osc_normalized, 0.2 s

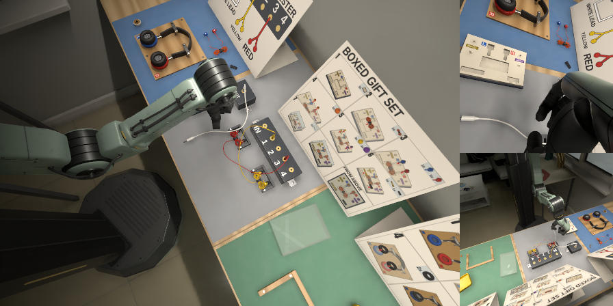R 572 -203 879, -24 -24 -94, 73 59 -34, 9, tips 22 36 129, 24 77 130, 8 52 89, -14 48 80. Camera 367 -433 1532, 22 19 -96, 67 -75 0

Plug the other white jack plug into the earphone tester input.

[-0.088, 0.043, -0.109, 0.176, 0.071, 0.133, 0.85, 0.000, 0.000, 0.000, 0.000, 0.000, 0.000, 0.000, 0.000, 0.000, 0.000, 0.000, 0.000]
